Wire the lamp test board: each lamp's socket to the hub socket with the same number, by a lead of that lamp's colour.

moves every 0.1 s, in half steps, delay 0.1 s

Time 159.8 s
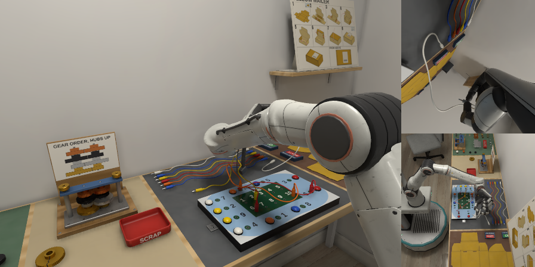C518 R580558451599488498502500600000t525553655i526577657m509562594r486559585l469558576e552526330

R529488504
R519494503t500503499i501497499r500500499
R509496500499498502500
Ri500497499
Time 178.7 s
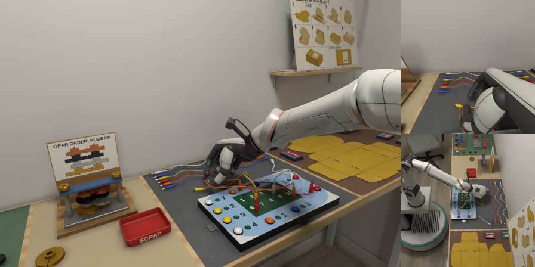C518 R503596422445583490482500598009t524545655i525588657m509562606r486557594l470555585e569512302

R479506493500502500500
R469514491
R466520491t502502500
R473532495
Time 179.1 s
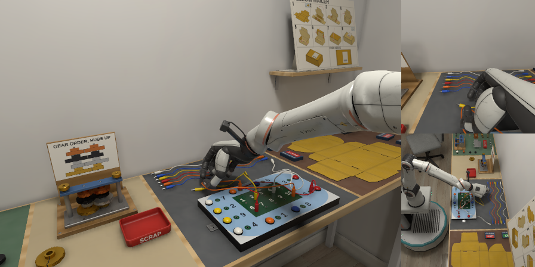C518 R499598421445583490483500598009t521544654i525588657m509562606r486557594l470555585e568512302

R483538498t506503501
R486534497499502502500t509504501
R486530497t507500502i500497500
R486528497t505498502i500495500
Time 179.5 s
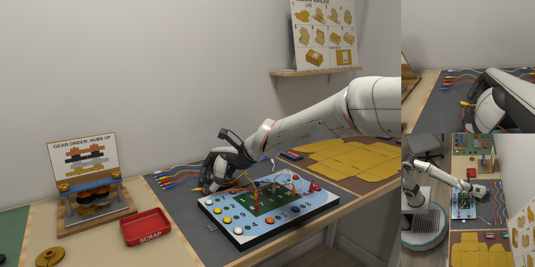C518 R498603421445583490483500599008t520545652i525588657m509562606r486557594l470555585e568512303

hold
Ri500494500
Ri501494500
hold
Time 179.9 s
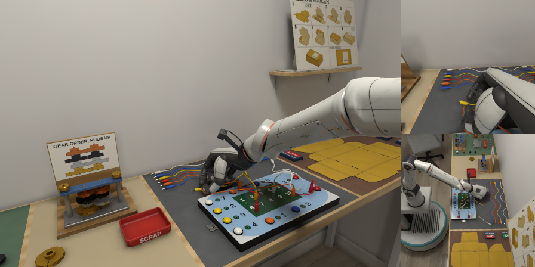C518 R499604421445583490483501599006t521545650i525582657m509562605r486557594l470555585e567513304

Ri501494499
Rt503497505i500494500
Ri500495500
Ri500495499
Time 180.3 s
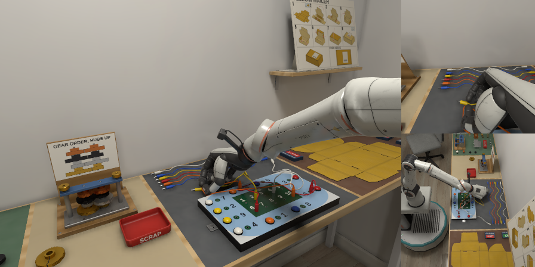C518 R499604421446583489483502599002t521545650i526575657m509562605r486557594l470555585e567513305

Rt503500504i500498499
Rt504503503i501497498m500500498r500500498l501501498
Rt504506502i501495497m500499495r500500496l501501496
Ri501495497r500500496
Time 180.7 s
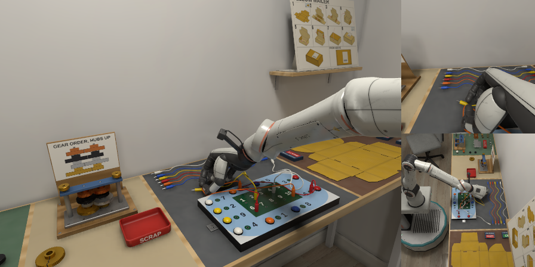C518 R499604421446583489483502599000t521546650i527572656m509561604r486557593l470556584e567513304

Rt504505503i500496498m500500495r500500496l501501496
Rt504505504i500497499m500500495r500500496l501501496
Rr500500496
Rm500500496r500501496l500501497
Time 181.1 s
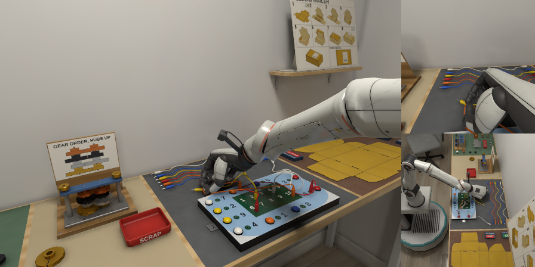C518 R499604421445583490483501599000t520549649i528567654m509561597r486557587l470557578e567513304

Rt505504503i500498499m500500496r500501496l500501497
Rm500500496r499501496l500501497
Rm500501496r499501496l500501497
Rm500501497
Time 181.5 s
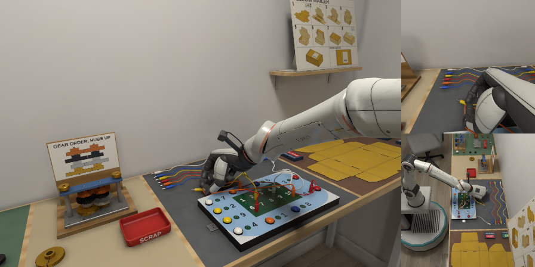C518 R499604421445583490483500599000t520550650i528567654m509561593r486558582l470558574e567512304

Rm500502498r500502498l500501498
hold
Rt505502503i499504500m500500502r500500502l501499502
Rt505498504i498514502m500496506r500499505l502496505
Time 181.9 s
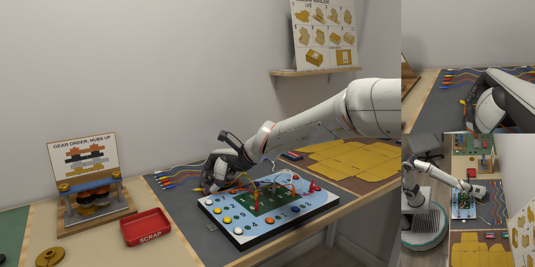C518 R499604421445583490483500599000t520550650i528567654m509563590r486560580l469559572e567512304

Rt505496505i497520503m500499508r500498511l500498507
Rt505495506m500500507l500499506
Rt507495507i499508501m500500505r500499506l500499503
Rt508495507m499500503r500500503l500500502
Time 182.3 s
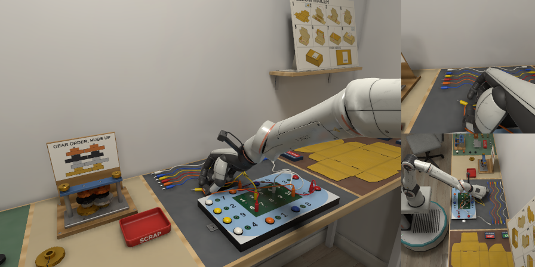C518 R498604421445583490483500599005t519548650i525586657m509561599r486557591l469556580e567513304

Rt509496508i500501500m499500503r500500503l500500502
Rt510496507m500500503l501500502
R483510489t510496507m500500503l501500502
R482506486t511496506m500501503l501500502
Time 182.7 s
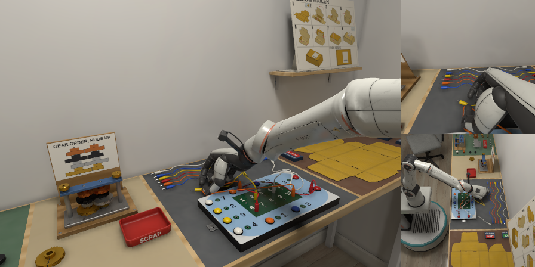C518 R499604421445583490483500599007t521546653i525588657m509561603r486557594l469556583e567513304

R482512486l500500502
R483520489t506496504i500497500
R483522489t503496502i501495500
Rt501496502i501494500
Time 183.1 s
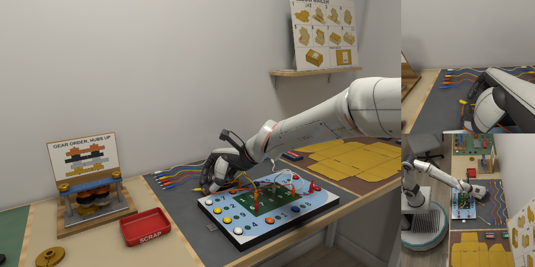C518 R499603420445583490483501599005t524548653i525587657m509562605r486557594l469556585e568512303

Rt501496502i501494499
Ri500494500
Ri500495500
Ri500495500
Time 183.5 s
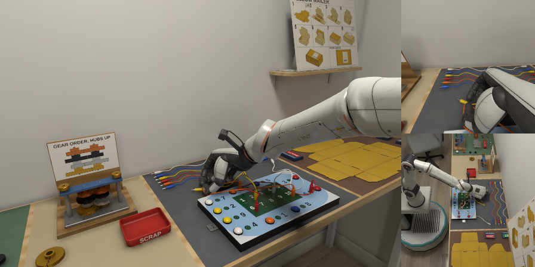C518 R499604420445583489483502599000t522550650i526580657m509562605r486557594l469556585e567512303

R482518491i501494500
hold
Ri501495499
Rt502498505i500499499
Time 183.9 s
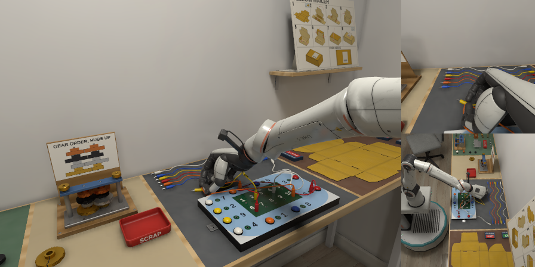C518 R499604420445583489483502599000t522550649i527574657m509562605r486557594l469556585e567512303

Rt502500504i500497498m500500498r500500498l501500498
Rt503503503i501495497m500500495r500500496l501501496
Rr500500496
Rt503502504i501496498m500500495r500500496l501501496
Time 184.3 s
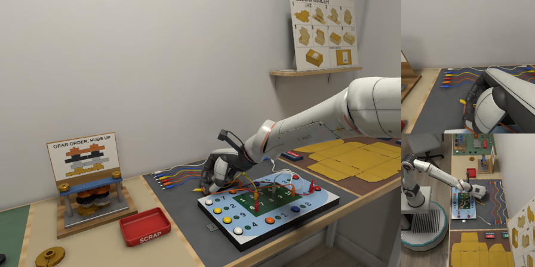C518 R499604420445583489483502599000t522552649i528570655m509562601r486557591l470556582e568512303

Rt503502504i500496498m500500496r500500496l501501497
Rm500500496r500500496l501501497
Rt503502504m500500496r500501496l500501497
Rm500500496r499501496l500500497
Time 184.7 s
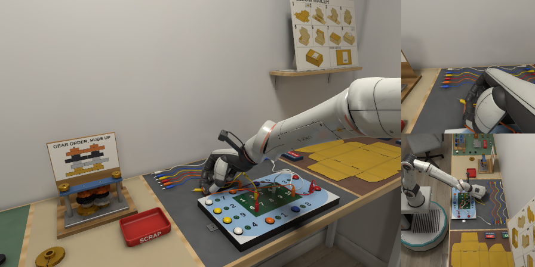C518 R499604420445583490484501599000t522553649i527570655m509562596r486557587l470558578e568512303

Rm500500496r499501496l500500497
Rm500500496r499501496l500501497
hold
Rt503500504i500501499m500500502r500500501l501499501
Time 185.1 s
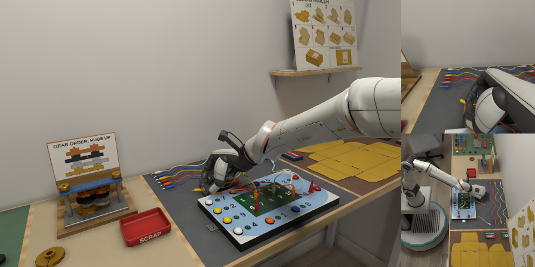C518 R499604420445583490484501599000t522553649i527570656m509562591r486558582l469559574e568512303

Rt503495505i499511500m500499507r500499506l500499502
Rt503493506i498517501m499500512r500499511l501498506
Rt503492506i498516501
Rt504491507i499508501m500501507r500500506l500499503
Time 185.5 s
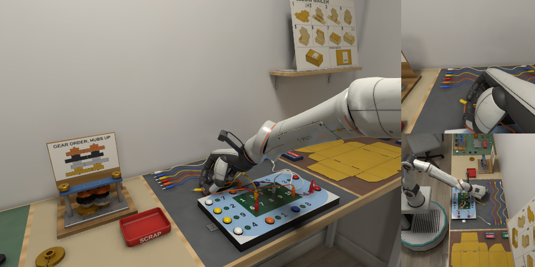C518 R499604420445583490484501599000t521552649i526583656m509561600r486557589l470557578e568512303

Rt504490508r500500503l500499502
Rt505489508m500500502l500500502
Rt506489508l500500502
R483512489t506488509l501500502
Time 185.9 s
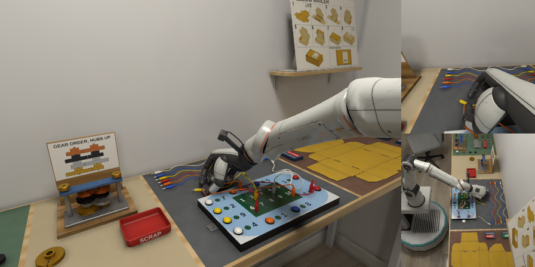C518 R499604420445583490484501599004t522550651i525588657m509562605r486557594l469556581e567512303

R482508486t507488509l501500502
R482512486t507487509l501500502
R484520487t505492506i500497500l500499502
Rt503496503i500495500
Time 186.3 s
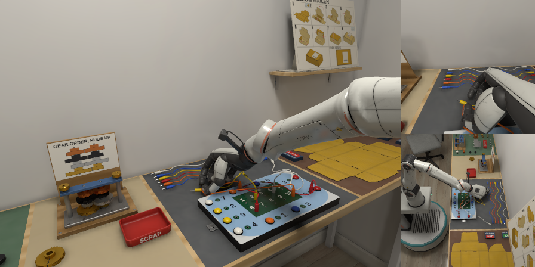C518 R499603420445583490483501599005t523548653i525588657m509562605r486557594l470556583e568512303

R482520486t501497502i500495500
Ri500495500
Ri501495500
Ri501495500
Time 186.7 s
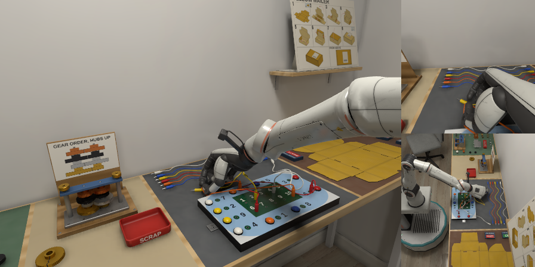C518 R499603420445583489483502599000t522552650i525583657m509562605r486557594l469555584e568512303

Rt502494505i500494500
Ri500495500
Ri500494499
Ri501494499
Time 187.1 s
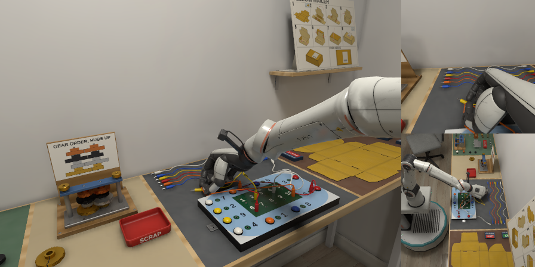C518 R499604420446583489483502599000t522552649i526577657m509562605r486557594l469555584e568512303

Ri501495499
Rt502496505i500499499
Rt502499505i500498499m500500499r500500498l501501499
Rt503501504i501496498m500500496r500500496l501501496
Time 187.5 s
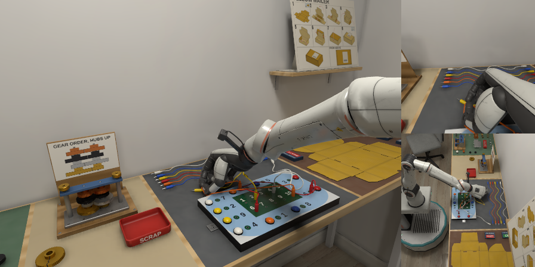C518 R499604420446583489483502599000t522552649i527573656m509562605r486557594l469555584e568512303

Rt503502503i501495497m500500495r500500496
Rm500500495r500500496l501501496
Rt503501504i501496498m500500495r500500496l501501496
Rm500500496r500500496
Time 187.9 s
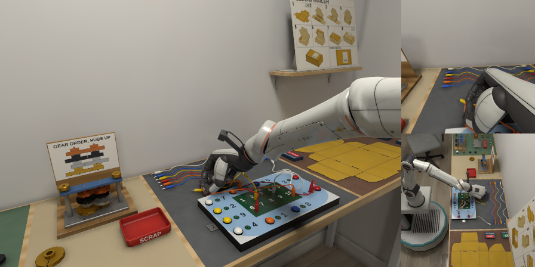C518 R499604419445583490483501599000t522554649i527571655m509562599r486557589l470557580e568512303

Rm500500496r500501496l500501497
Rt502501504i500495498m500500496r500501496l500501497
Ri500495497m500500496r500501496l500501497
Ri501496497
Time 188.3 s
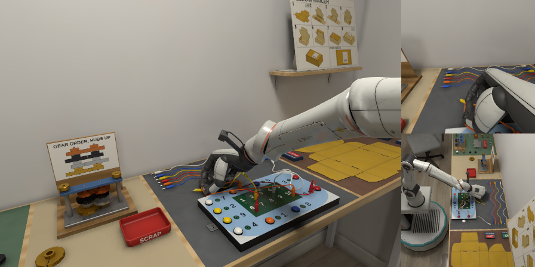C518 R499604419445583490484501599000t522554649i527571656m509562594r486558584l470558575e568512302

R487514495t502495506i499504501m500500501r500500501l501499501
R489510494t500484509i496521504m500498505r500498504l500499502
R498502495t498478510i495531506m500500510r500499509l501498508
R508492493t500476510i496527504m500501507l500499506
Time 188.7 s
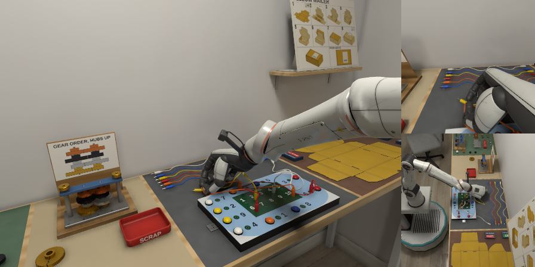C518 R499603419445583490484501599000t522553650i525583659m509561596r486557585l470557576e568512302

R513486489t500472510m500501508l500499505
R515482485t499469509r500500503l500500503
R515478483t498474505
R515470488t498485502l501500502
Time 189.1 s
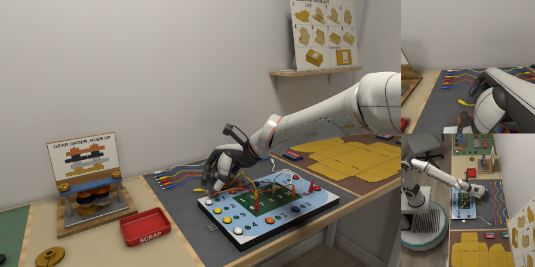C518 R502599418445583490483501599036t523525661i522604662m509561605r486557593l470556583e569511300

R515466488t498493500
R514462487t499504499
R511462488t501512498
R508462488501498498500t501512498
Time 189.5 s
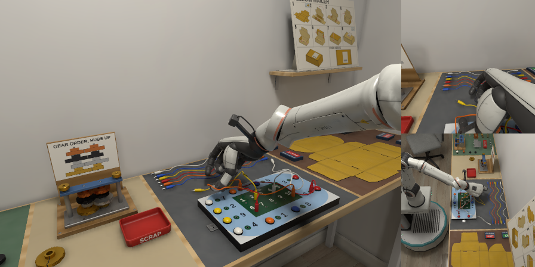C518 R505592416445583491483500599043t521518662i522604662m509561606r486557593l470556584e570510294

R506464489500498496500t501508499
R503462490501500494500
R500460491501500494500
R497462492501500494500
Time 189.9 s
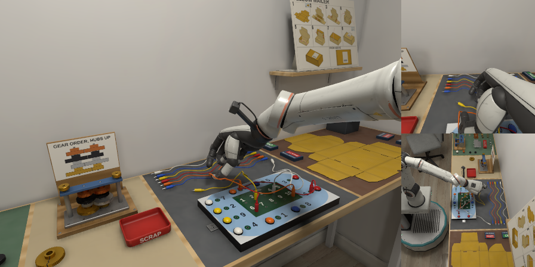C518 R506584414447585491483500599033t522529660i522604662m509561606r486557593l470556584e571510290

R496460491501500494500
R496464491502498492500
R495464493502498492500
R497466494501500494500
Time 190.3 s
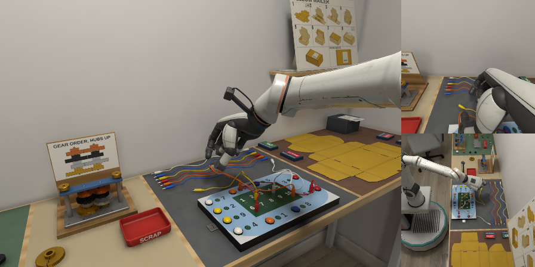C518 R505576412452588492483500599033t522529660i522604662m509561606r486557593l470556584e572510287

R498472495
R498484495499500497500
R499492497
hold
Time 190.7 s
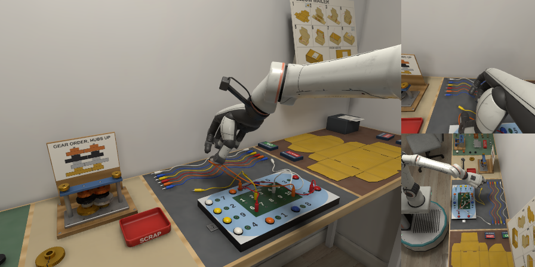C518 R505571411455589492483500599033t521529660i522604662m509561606r486557593l470556584e572510285

hold
Rt502500499
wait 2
R503500495496500498500t501496508i499504507
R506500489492500494500t500496509
R508502484485498490500t500496508
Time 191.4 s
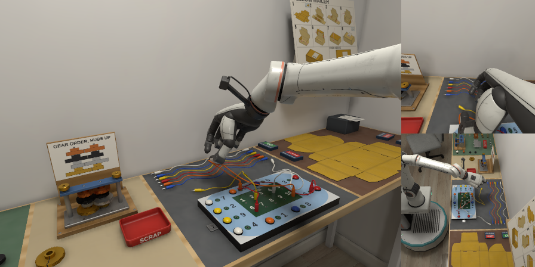C518 R505571411455589491483501599034t522528661i522605663m509561606r486557593l470556584e572510286

R514502478478498486500t500500503
R518502473473498484500t500501500
R517502471471498483500t500502498
R518500469471496483500t500502497
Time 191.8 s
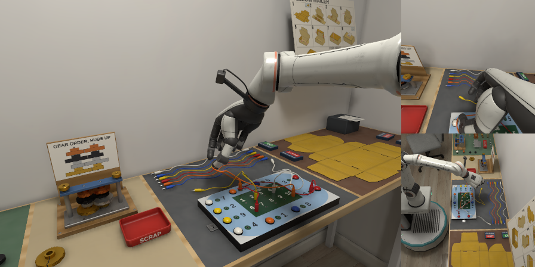C518 R508572406464590477483518597037t521526669i521608669m509561606r486557593l470556584e571510290

R520496465471494483500t500500498
R520492465471494483500t500498500
R517494468474494484500
R513496475480494487500t500498501
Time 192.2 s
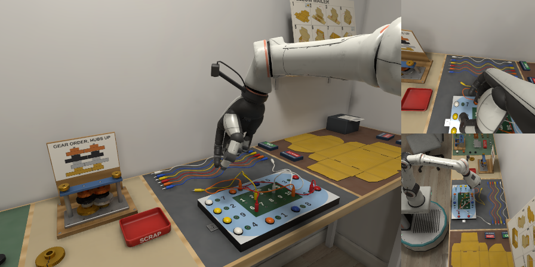C518 R513571397475587458485539591036t521527666i521608669m509561606r486557593l470556584e569511296

R508496484487496491500
R505498491
hold
hold
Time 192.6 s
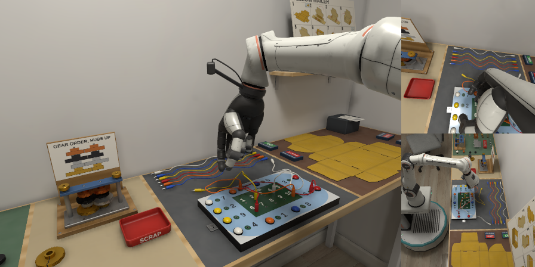C518 R515570393482584449486549586038t521525667i521608669m509561606r486557593l470556584e567512300

hold
hold
R501502503503502504500t501505492i501494490
R499506506508504506500t503511487i503489488
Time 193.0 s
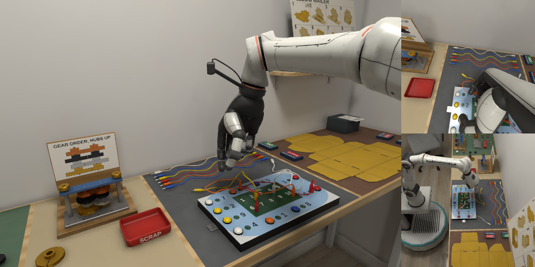C518 R515570393482584449485549586038t521525667i521608668m509561606r486557593l470556584e567512300

R493510519514508512500t503511489i503489490
R486516531520510517500t502509495i502491497
R483522545524512519500t501506499
R480524551526512520500i500495500
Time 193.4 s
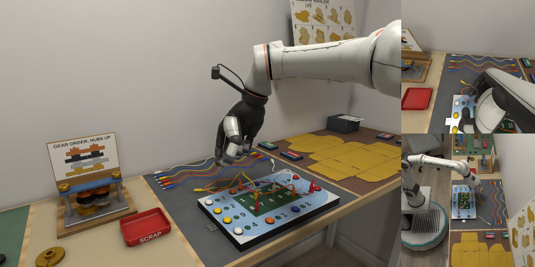C518 R512574399471587460486538592018t524538655i525594657m509561606r486557593l470556584e569511297

R479534554527512523500t500503500i500495500
R479542554527512523500t500502500
R479550554527512521500t500502500
R479556550527512521500t500503500
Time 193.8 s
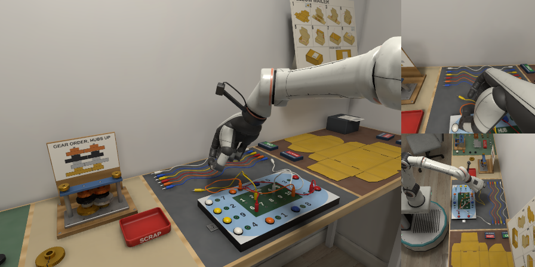C518 R506582413456587478488518598012t524542655i525589657m509561605r486557593l470556584e570511295

R488558532524510519500t500500499i500498499
R497556514518508514500t500502498i501496498m500500497r499501498l500500498
R503542504513506509500t500500499i500499500m499500500r499501500l500499500
R504526500t500503499i500498499m500500499r500500499l500500499
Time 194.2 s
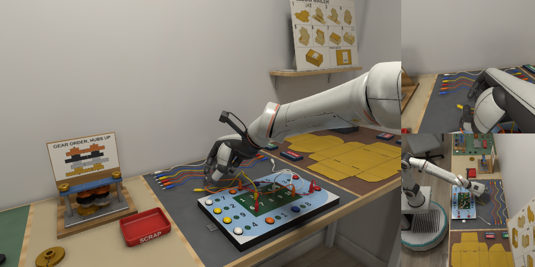C518 R502594419445583493492503600008t524544654i525586656m509561604r486557592l470556583e569511296

R503512499504502502500t500501501i500502501m500501502r500500502l500500501
R501504498r500500501
hold
hold
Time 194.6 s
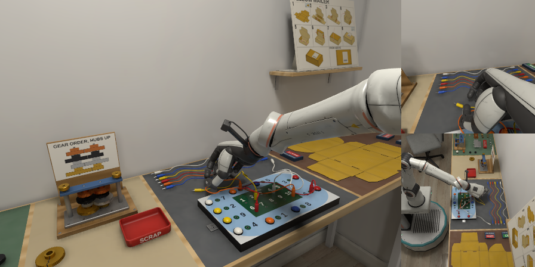C518 R503597420444583496493500600008t525545654i525588657m509562605r486557594l470556584e569511296

hold
R492500498
R479504496
R471514496
R468520497
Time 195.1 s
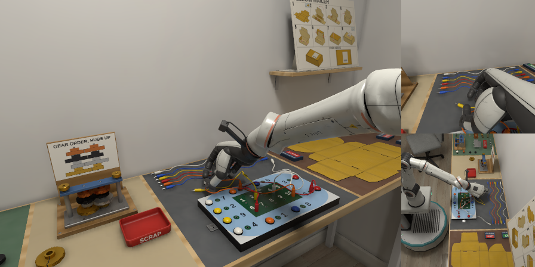C518 R501597419444583496493500600009t525545655i525588657m509562605r486557594l470556584e569511296

R480528499
R494532499
R501528498
R501518498
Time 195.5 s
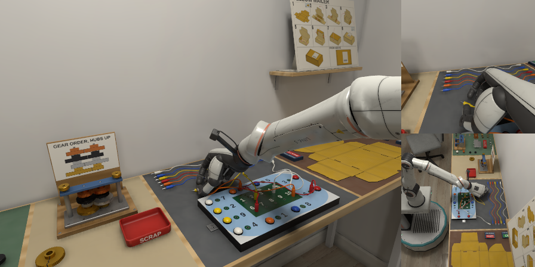C518 R496603419444583495493501600009t525545655i525588657m509562605r486557594l470556584e567511299

R502512496
hold
Rt498498501i499500500
Rt498504500i500495500
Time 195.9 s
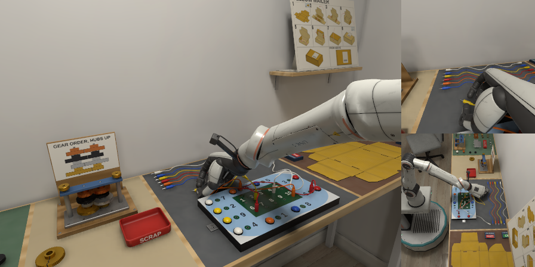C518 R496605420444583495493501600007t526547654i525588657m509562605r486557594l470556584e567512301

hold
hold
Rt499503500i500496500
Ri500495500
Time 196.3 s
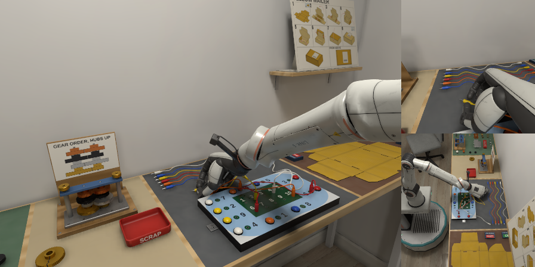C518 R496605419444583496493500600001t525550654i526584656m509562605r486557594l470556584e567512300

hold
Rt499503501i500496501
Ri501495500
Rt499503500
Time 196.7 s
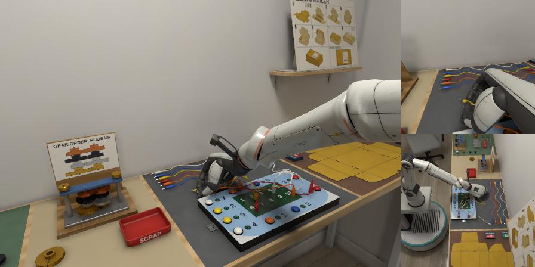C518 R496605419444583496493500600000t525552654i526580657m509562605r486557594l470556584e567512300

R501504498500500500500t499501499i500498499
Rt499504498i500496497m500500497r500500497l501500498
Rt500506497i501494496m500499495r500500496l501501496
Ri501494497r500500496
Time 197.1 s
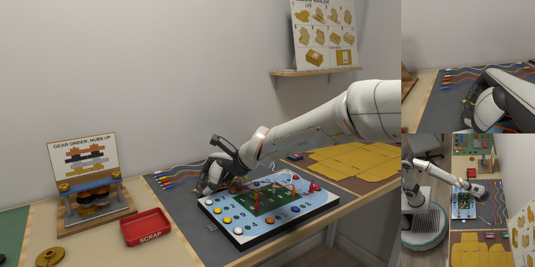C518 R496605419444583496493500600000t525553654i526578657m509562605r486557593l470556584e567512300

Rm500500495r500500496l501501496
Rm500500495r500500496l501501497
Rr500501496l500501497
Rm500500496r500501496l500501497
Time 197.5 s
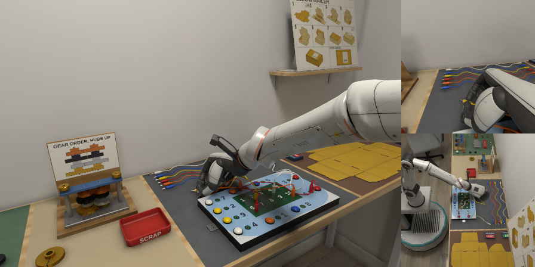C518 R496605419444583496493500600000t526553654i526577656m509562598r486557588l470557579e567512300

Rm500500496r500501496l500501497
hold
R500500500501500498500m500500496r500501496l500501497
R498494499501500494500
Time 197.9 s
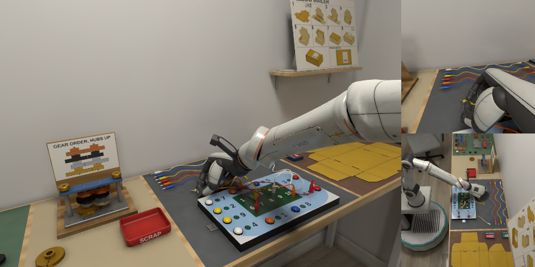C518 R496605419444583496493500600000t526553654i526577656m510562593r486558583l470558575e567512300

R499486497500500487500m500501497r499502498l500501498
R499476497501500480500t500505498i501495498m500502498r499502499
R500470496503500477500r499502499
R503464490502500474500
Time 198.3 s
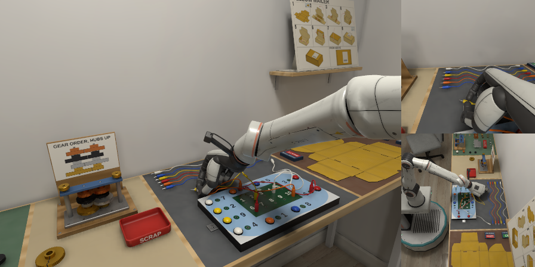C518 R496603419452588496493500600000t525553654i526577657m510563590r486560580l469560573e567511299

R507460486503498472500t500506498i501494497r500501499
R510454480502498470500
R512446472501500467500
R514442469502500465500
